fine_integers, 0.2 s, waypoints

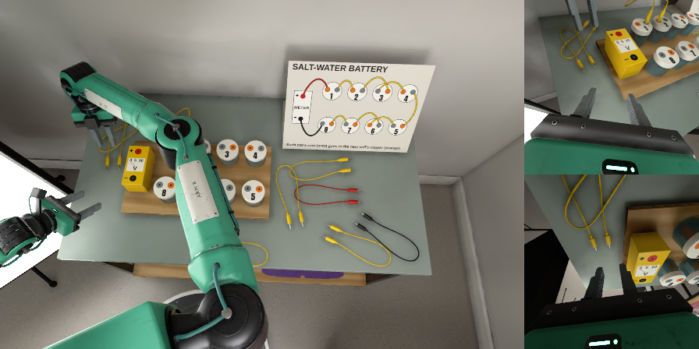R 704 -72 120, -40 14 -91, -33 -94 0, 29. L 547 28 109, 40 -64 -66, -85 -53 0, 55. Base. Camera 66 -291 1062, 34 -16 -93, -42 -91 1
70378,-7223,12047,-29547,5103,6574,2863,54715,2781,10898,22260,-12344,10084,5527,0,0,0

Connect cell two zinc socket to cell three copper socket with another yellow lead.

70330,-6528,8705,-29516,4990,7018,2863,54732,2822,10886,22258,-12347,10080,5527,2,0,-3
